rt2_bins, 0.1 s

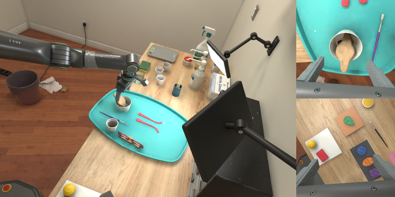R 598 44 257, 3 26 -96, 90 -43 -9, 110. L 444 650 112, -17 5 -98, -18 -98 -2, 86. Camera 697 -33 814, -12 70 -70, 94 30 14

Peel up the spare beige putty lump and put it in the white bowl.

0 128 128 128 128 128 128 0 124 124 139 136 122 129 20
